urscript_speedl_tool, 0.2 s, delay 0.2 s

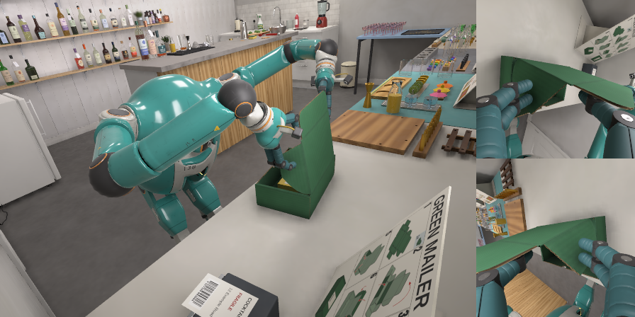R 102 316 623, 51 71 48, -45 70 -56, 65, tips 0 -41 145, 12 40 147, -12 41 147. L 227 312 832, -22 66 -72, -26 -75 -61, 65, tips 0 42 145, 12 -40 146, -12 -41 147. Base. Camera 1326, -5 47 88, 99 11 0

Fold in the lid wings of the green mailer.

speedl(in_tool([-0.018, -0.004, 0.014, 0.50, -0.22, 0.09]), a=5) # right
rq_move(123) # right
set_thumb([0.000, 0.000, 0.000]) # right
set_index([0.000, 0.000, 0.000]) # right
set_middle([0.000, 0.000, 0.000]) # right
speedl(in_tool([0.001, -0.011, -0.009, -1.05, -0.27, -0.23]), a=5) # left
rq_move(123) # left
set_thumb([0.000, 0.000, 0.000]) # left
set_index([0.000, 0.000, 0.000]) # left
set_middle([0.000, 0.000, 0.000]) # left
set_base([0.000, 0.000, 0.00])
